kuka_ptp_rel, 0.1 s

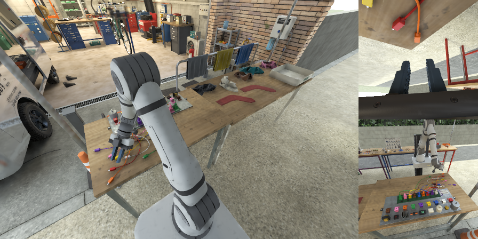R joints -7 32 117 47 63 26, 445 195 108, -36 61 -70, -81 -57 -8, 24. Torso joints 523. Base. Camera -7 106 708, 60 -39 -70, -54 -84 0

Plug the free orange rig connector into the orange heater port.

PTP_REL {A1 -0.06, A2 2.02, A3 0.06, A4 1.94, A5 0.09, A6 0.05}
